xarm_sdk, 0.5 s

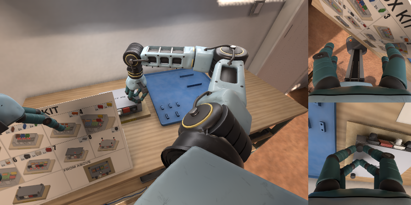R 411 -441 97, 8 -4 -100, 47 88 0, 11, tips 19 -13 130, 19 14 130, -19 5 127, -19 -5 127. L 409 -53 265, 0 0 -100, 0 -100 0, 112, tips 19 66 131, 19 -66 131, -19 -66 131, -19 66 131. Base. Head -59 45. Camera 97 -73 543, 36 -60 -71, -86 -51 0
right.set_servo_cartesian([411.0, -440.7, 97.0, 179.7, 4.9, 151.9])
right.set_gripper_position(85)
right.move_thumb(18.8, -13.3, 130.4)
right.move_index(18.6, 14.0, 130.4)
right.move_middle(-18.6, 5.1, 127.0)
right.move_ring(-18.6, -5.1, 127.2)
left.set_servo_cartesian([409.3, -53.1, 265.3, -179.9, 0.1, 0.0])
left.set_gripper_position(850)
left.move_thumb(18.6, 66.1, 131.0)
left.move_index(18.6, -66.1, 131.1)
left.move_middle(-18.6, -66.1, 131.0)
left.move_ring(-18.6, 66.1, 131.0)
base.move(0.0, 0.0, 0.0)
head.move(-59.1, 45.1)

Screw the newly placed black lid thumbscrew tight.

right.set_servo_cartesian([404.8, -446.9, 98.1, 179.8, 4.8, 126.0])
right.set_gripper_position(135)
right.move_thumb(18.8, -17.5, 130.6)
right.move_index(18.6, 18.4, 130.7)
right.move_middle(-18.6, 9.3, 127.4)
right.move_ring(-18.6, -9.3, 127.6)
left.set_servo_cartesian([408.7, -52.7, 265.6, -179.9, 0.1, 0.0])
